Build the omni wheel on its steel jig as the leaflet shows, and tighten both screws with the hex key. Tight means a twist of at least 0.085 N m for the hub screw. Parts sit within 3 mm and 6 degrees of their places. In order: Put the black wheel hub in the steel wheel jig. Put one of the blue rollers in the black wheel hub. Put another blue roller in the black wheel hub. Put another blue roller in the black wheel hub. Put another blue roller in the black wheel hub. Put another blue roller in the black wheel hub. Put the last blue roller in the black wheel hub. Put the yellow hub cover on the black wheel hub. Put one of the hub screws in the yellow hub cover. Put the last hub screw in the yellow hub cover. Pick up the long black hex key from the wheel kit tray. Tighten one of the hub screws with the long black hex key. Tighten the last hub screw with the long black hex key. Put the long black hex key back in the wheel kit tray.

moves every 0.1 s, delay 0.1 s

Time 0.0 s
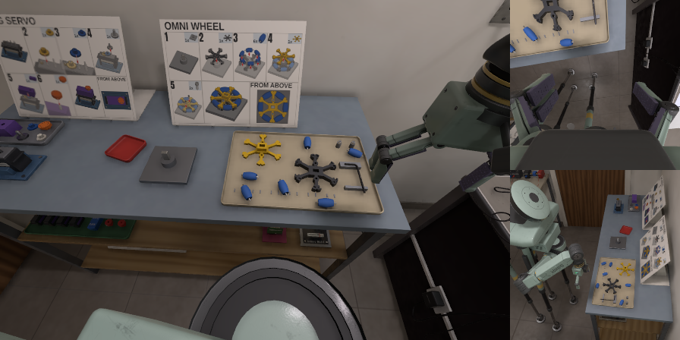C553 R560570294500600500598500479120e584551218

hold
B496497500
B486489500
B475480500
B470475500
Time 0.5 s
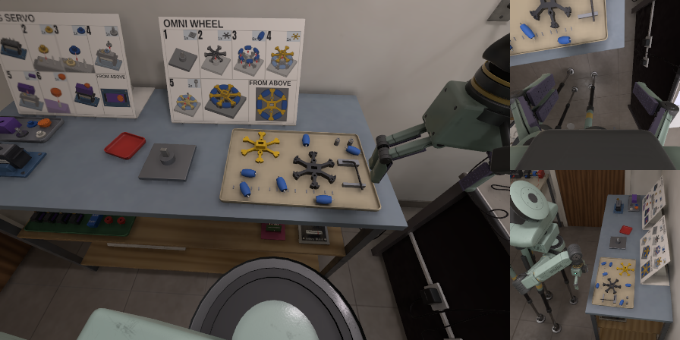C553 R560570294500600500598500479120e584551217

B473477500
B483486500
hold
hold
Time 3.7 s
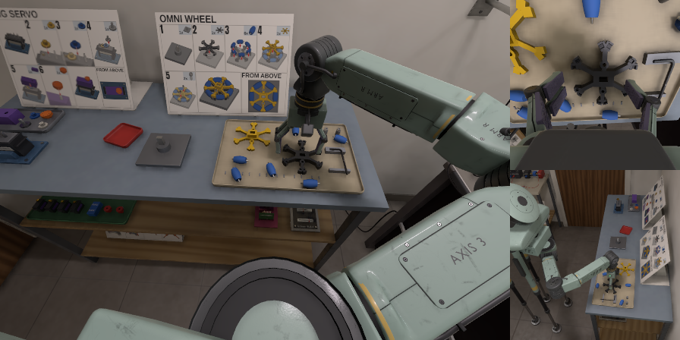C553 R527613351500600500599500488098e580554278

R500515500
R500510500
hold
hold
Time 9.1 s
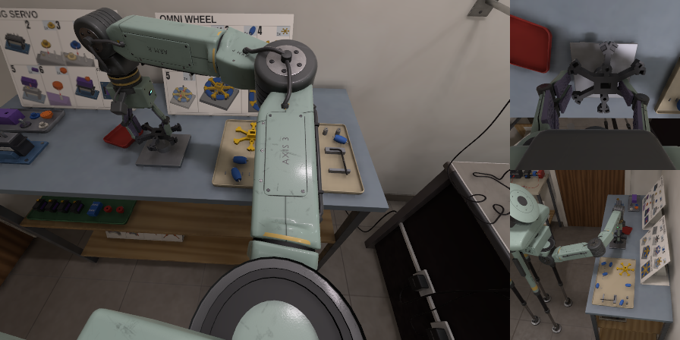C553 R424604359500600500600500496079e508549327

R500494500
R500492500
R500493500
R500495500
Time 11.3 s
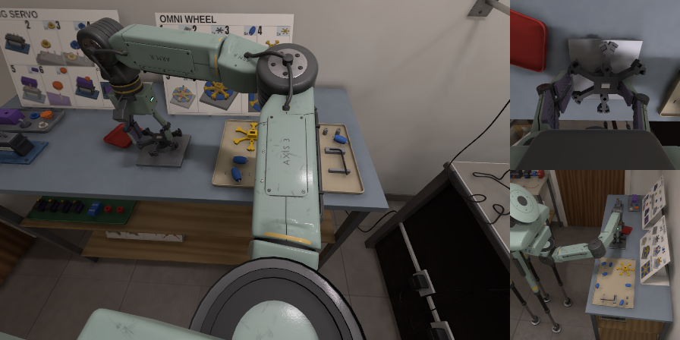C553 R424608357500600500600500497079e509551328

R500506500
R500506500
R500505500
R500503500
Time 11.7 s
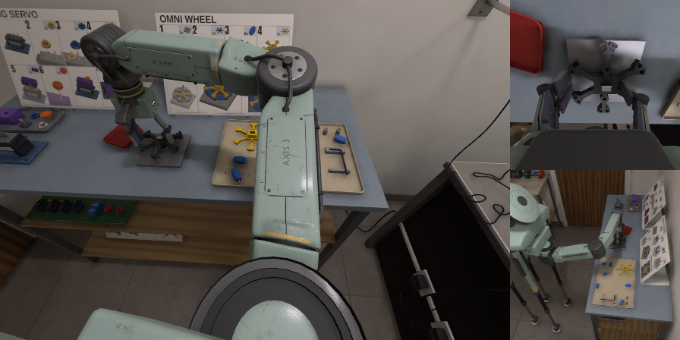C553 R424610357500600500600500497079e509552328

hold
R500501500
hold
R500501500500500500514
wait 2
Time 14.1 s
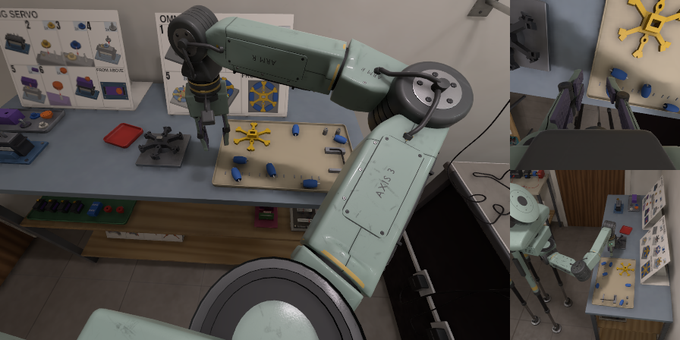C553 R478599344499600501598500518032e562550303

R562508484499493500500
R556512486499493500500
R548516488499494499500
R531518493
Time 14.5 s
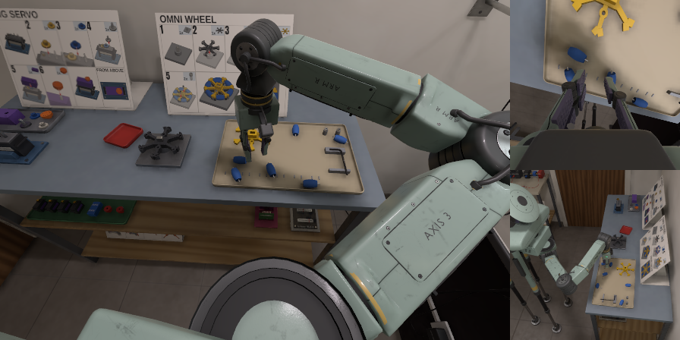C553 R502603338499600501596501527032e577558286

R514516497
R504510499500499499500
hold
R500500500500500500500
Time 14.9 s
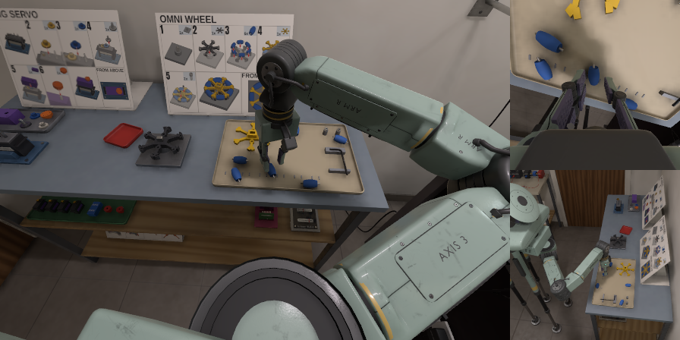C553 R508609337500600501595500530032e580560283

hold
R500501500501500501500
R499504498507499502500
R499508496513499504500
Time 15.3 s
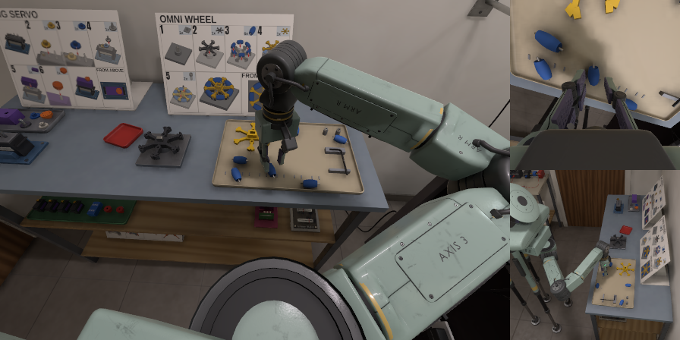C553 R508609337499600504595500530032e581562281

R499510497510500503500
R500511500
R499512502
R500512502
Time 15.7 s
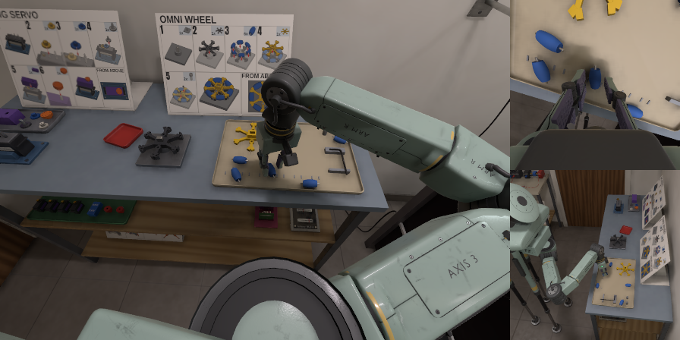C553 R508613336496599513595500530032e583566277

R500507501
hold
hold
R500500500500500500480
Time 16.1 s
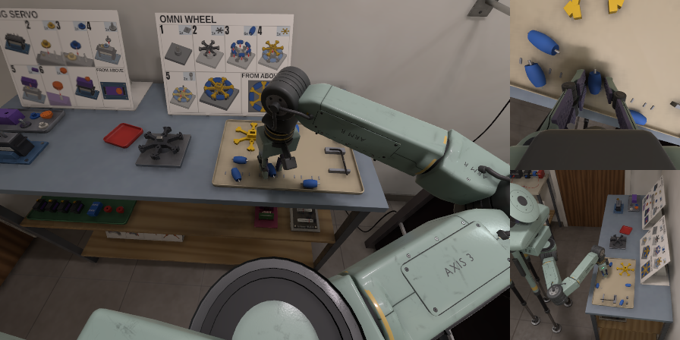C553 R508616336496599513595500530032e583567277

hold
hold
hold
hold
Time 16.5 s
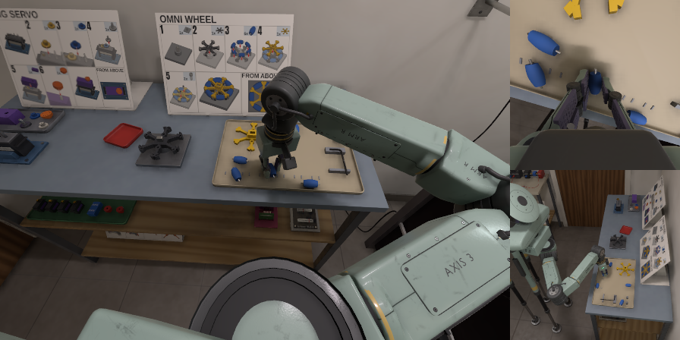C553 R508616336496599513595500530021e583567277

hold
hold
hold
hold
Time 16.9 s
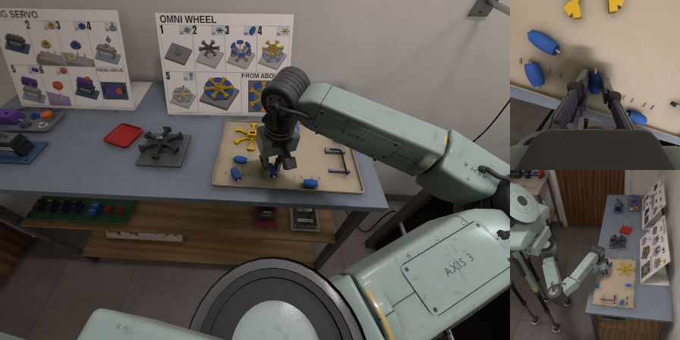C553 R508616336496599513595500530020e583567277

hold
R500492500
R497483500501499500500
R487474501501497499500
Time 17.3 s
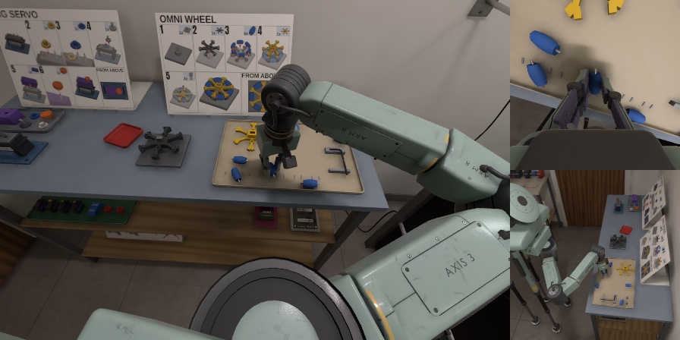C553 R507613336496599513595500531020e583565277

R474472503501494498500
R456475506502490497500
R442482507502487497500
R434487507502485496500
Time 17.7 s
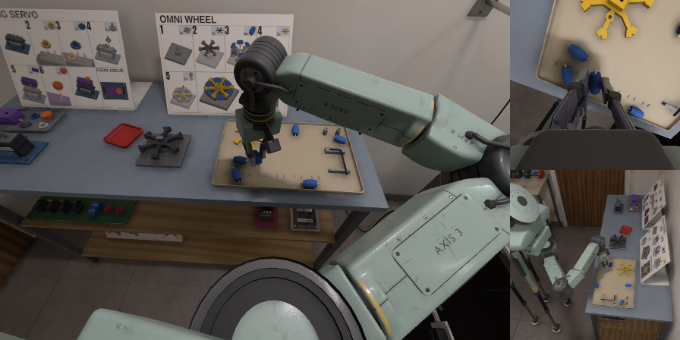C553 R487602339498599515589495545020e573556292

R434490507503485496500
R434491508503485496500
R433493508503485496500
R432496508503485496500
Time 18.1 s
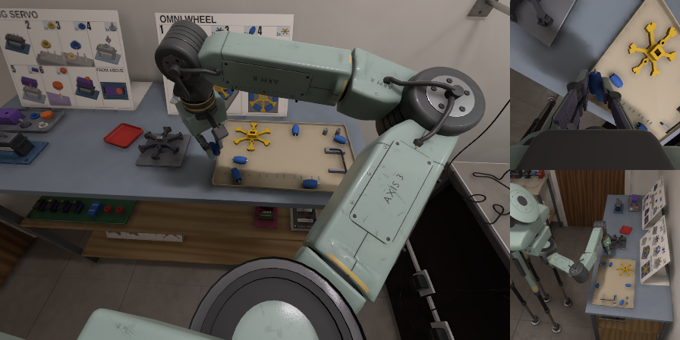C553 R463599341501598518579488561020e550548312

R432498508503484496500
R433500508503484496500
R434502508502485496500
R443507507502487496500
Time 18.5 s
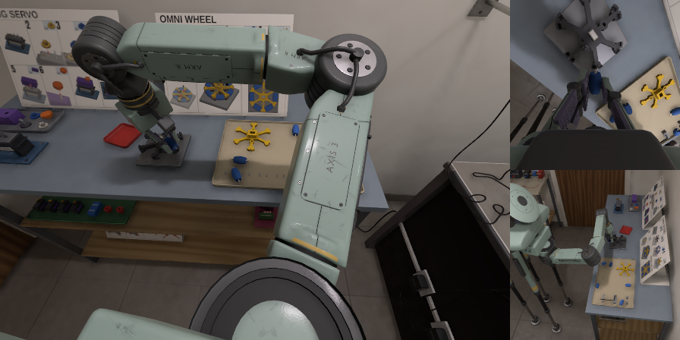C553 R431599344504598521560480577020e522545323

R452512506502489497500
R472515504502493499500
R488515502501497500500
R499511501
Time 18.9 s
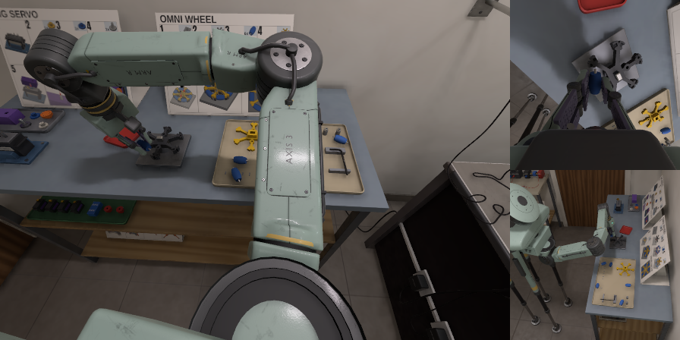C553 R421604345505597524553477582020e508546327

hold
hold
hold
hold
R500502501500499500500
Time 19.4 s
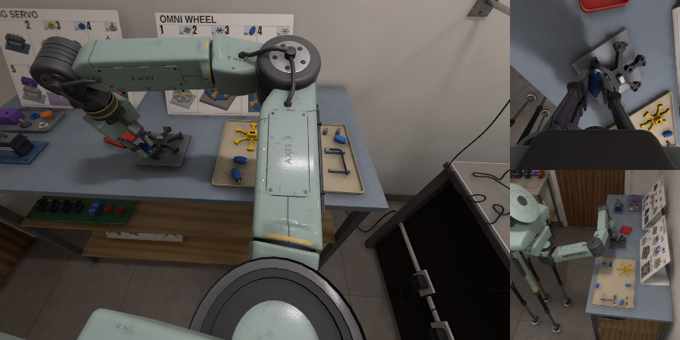C553 R421605346504597524553478582020e509547327

R499503500500498499500
R500504500
R500504500
R500505500498500498500
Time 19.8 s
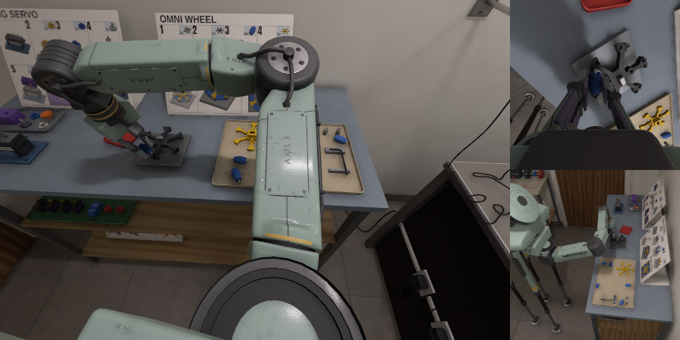C553 R421606346505597524551477583020e508548327

R499506500497500495500
R499506500497500495500
R499505501497500496500
hold
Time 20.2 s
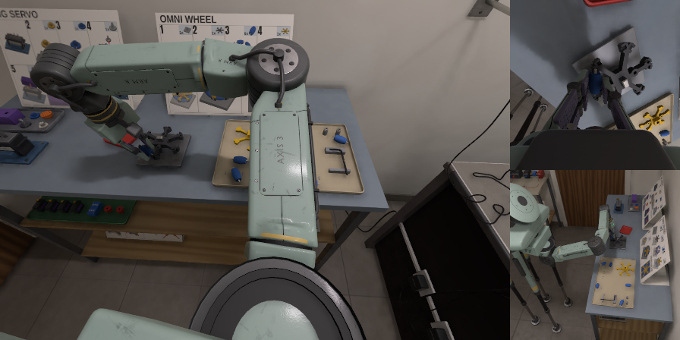C553 R421609346511597520550478584020e504549328

hold
hold
R500500500500500499515
R500500500500500499508
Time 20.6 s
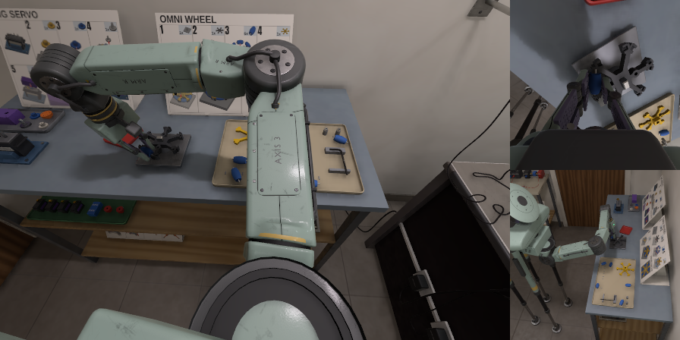C553 R421609346512597519550478584022e503549328

hold
hold
hold
hold
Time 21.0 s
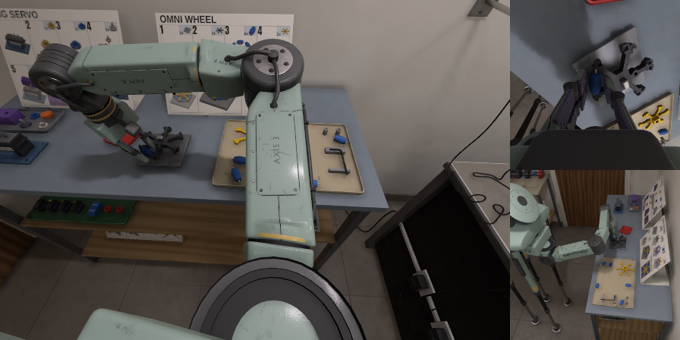C553 R421609346512597519550477584028e503549328

R502492500
R506483502500502501504
R521478506501507502500
R539479511501512503500
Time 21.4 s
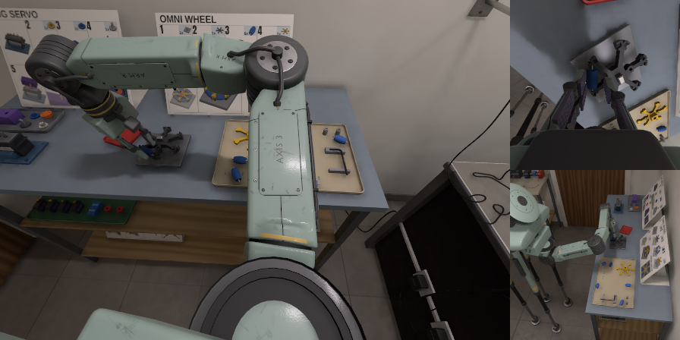C553 R425603347512597519553478581032e507546326

R554486515501515505500
R564492518501518506500
R567496519500520505500
R568497519500520505500
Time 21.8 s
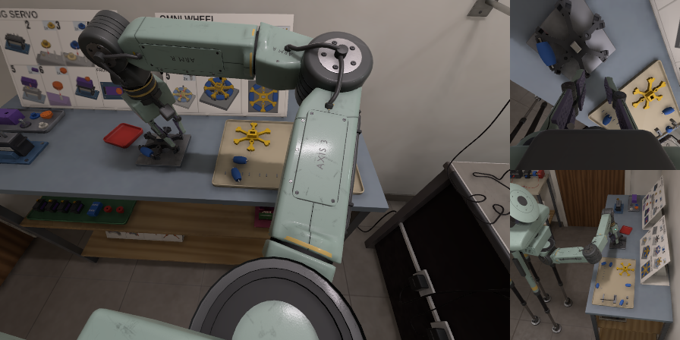C553 R453599355508598517576482563032e531545321

R567499518500520505500
R569501518500521505500
R568501519500520505500
R568502519500520505500
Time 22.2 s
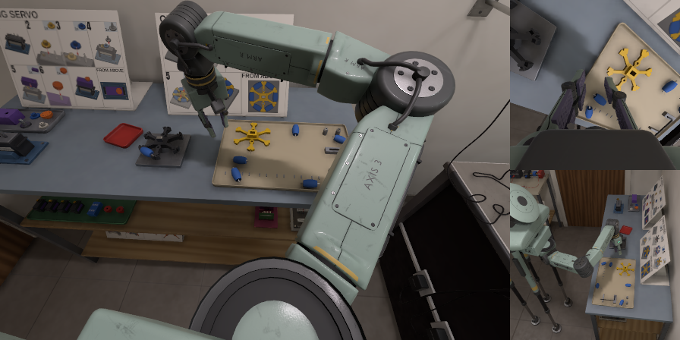C553 R478599362505599516590488541032e553548309

R567504519500520504500
R567505519500520504500
R569506519500520504500
R568508518500520504500
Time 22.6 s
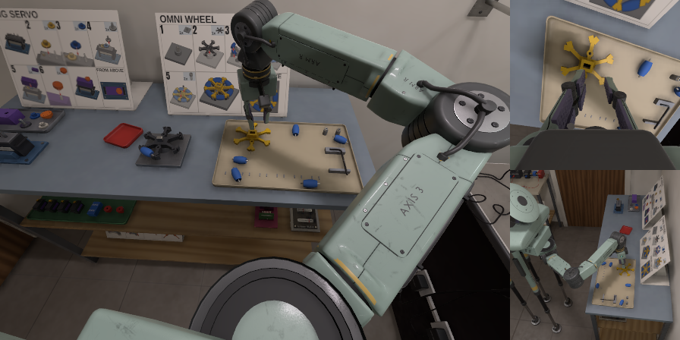C553 R510601371502599514599496510032e567552298

R562511517500518504500
R553515515500516503500
R536518510500511502500
R517517505500505501500
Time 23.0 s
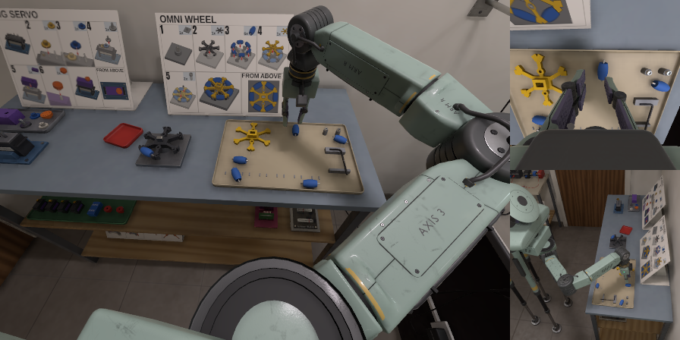C553 R528606376501599513600501491032e574557291

R504510502
R500503500
hold
hold
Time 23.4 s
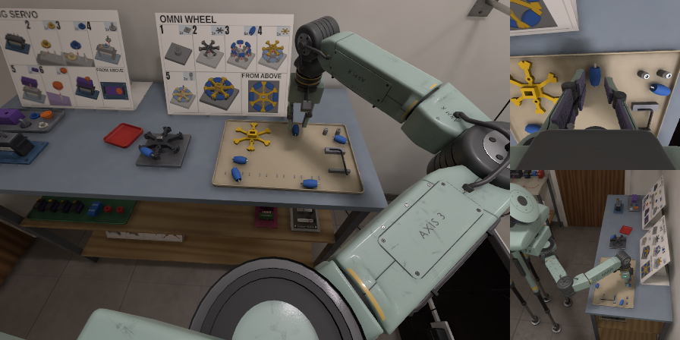C553 R529609376501599513600501490032e574559291

R500506501500501500500
R500512502
R500517502
R500517503
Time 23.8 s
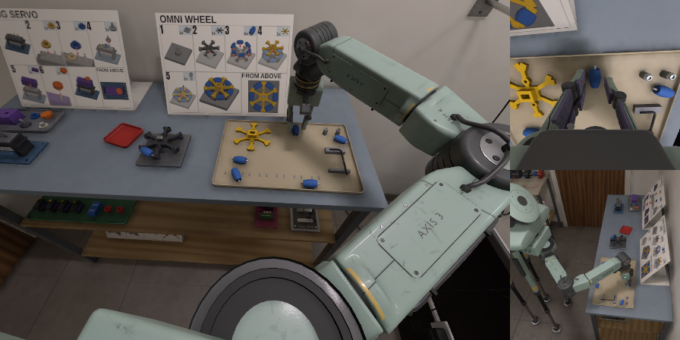C553 R529613377501599513599501489032e574561292

R500511502
hold
hold
R500500500501500500480
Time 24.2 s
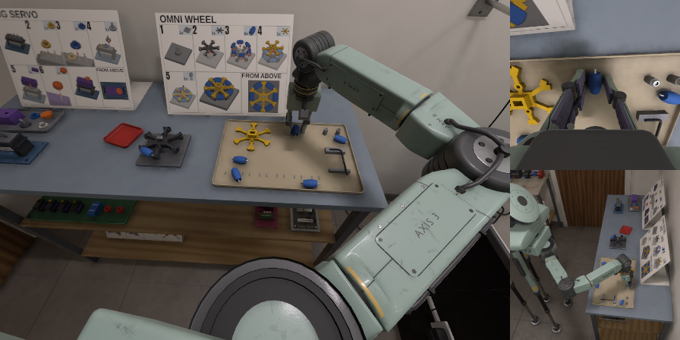C553 R529616378501599513599501489032e575562292

hold
hold
hold
hold
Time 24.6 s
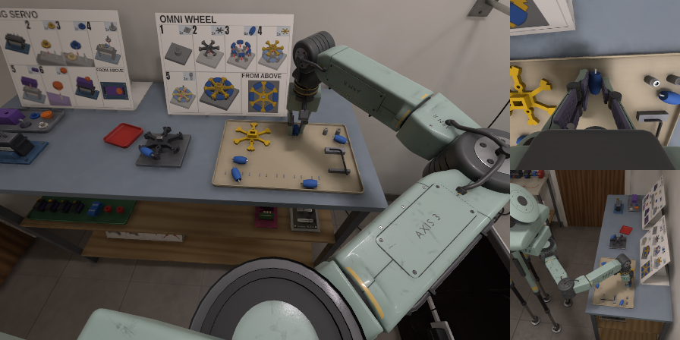C553 R529616378501599514599501489021e575562292

hold
hold
hold
hold
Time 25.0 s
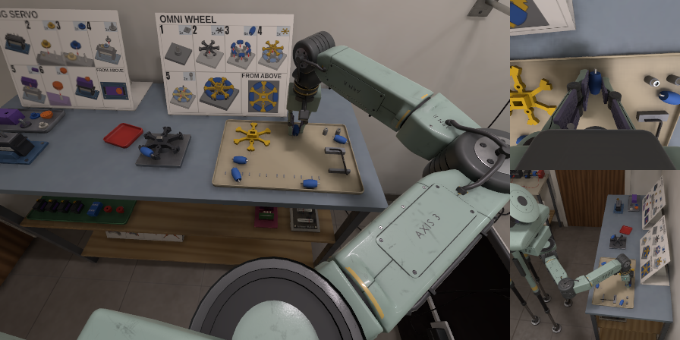C553 R529616378501599514599501489020e575562292

hold
R500491500
R497481499499501500500
R485473498498504499500
R469472498497508499500
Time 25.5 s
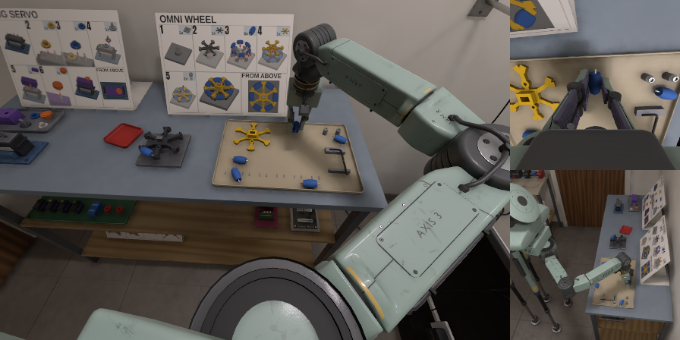C553 R527609377501599513599501487020e573558293

R450478497497513499500
R437484496496517499500
R431489495495518498500
R431491495495518498500
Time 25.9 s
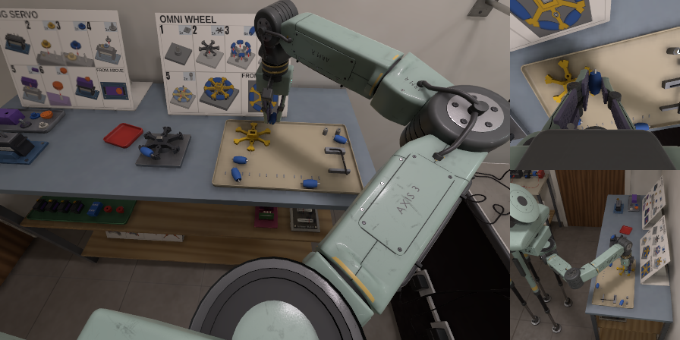C553 R499601375506600505593496463020e560550305

R430492495496518498500
R429493495496518498500
R430495495496519497500
R430496495497519497500
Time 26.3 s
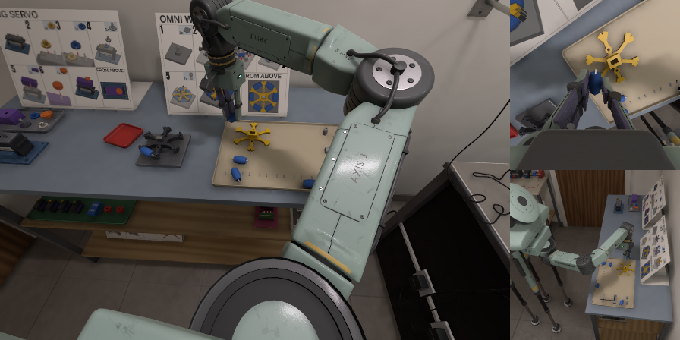C553 R469599373511599497579489439020e537546319

R431497495497518496500
R431499495497518496500
R429500495498518496500
R431502495498518496500
